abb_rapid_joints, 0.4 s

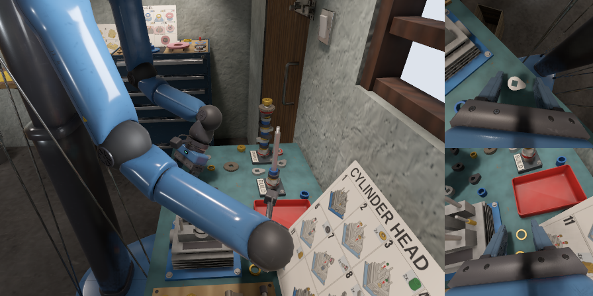R joints 32 12 67 37 -100 61, 444 -286 52, 3 67 -74, 100 -5 0, 50. L joints -43 -3 89 34 -92 80, 225 -88 52, -45 -35 -82, -62 78 0, 64. Torso joints 836. Base. Camera 365 -721 589, -1 84 -54, 100 -1 -2
T_ROB_R: MoveAbsJ [31.7,12.2,67.0,36.5,-100.1,61.0], vmax, fine, tool0;
T_ROB_R: g_MoveTo 50.4;
T_ROB_L: MoveAbsJ [-42.7,-3.0,88.7,34.3,-91.5,80.2], vmax, fine, tool0;
T_ROB_L: g_MoveTo 64.1;
Set_torso [836.2];
Set_base [0.0,0.0,0.0];

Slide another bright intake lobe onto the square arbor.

T_ROB_R: MoveAbsJ [31.7,12.3,67.0,36.5,-100.1,61.0], vmax, fine, tool0;
T_ROB_L: MoveAbsJ [-42.8,-1.7,82.8,34.5,-88.2,77.5], vmax, fine, tool0;
Set_base [0.1,-0.1,0.0];
